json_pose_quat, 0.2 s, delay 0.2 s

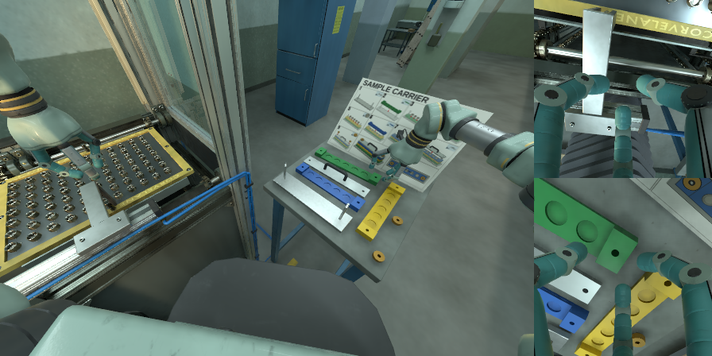R 624 -356 55, 7 11 -99, -56 -82 -14, 48, tips 0 -47 146, 21 12 147, -21 12 147. L 346 476 229, 0 0 -100, 100 3 0, 32, tips 0 24 147, 21 -12 146, -21 -12 146. Base. Head 8 47. Camera 104 12 529, 67 9 -73, 14 -99 0
{"right": {"position": [0.624, -0.356, 0.055], "rotation": [0.066, -0.953, 0.296, -0.018], "gripper": 0.048, "thumb": [0.000, -0.047, 0.146], "index": [0.021, 0.012, 0.147], "middle": [-0.021, 0.012, 0.147]}, "left": {"position": [0.346, 0.476, 0.229], "rotation": [0.000, 0.698, 0.716, -0.002], "gripper": 0.032, "thumb": [0.000, 0.024, 0.147], "index": [0.021, -0.012, 0.146], "middle": [-0.021, -0.012, 0.146]}, "base": [0.000, 0.000, 0.000], "head": [0.140, 0.821]}

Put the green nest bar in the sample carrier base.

{"right": {"position": [0.625, -0.356, 0.019], "rotation": [0.067, -0.952, 0.296, -0.022]}, "head": [0.138, 0.821]}
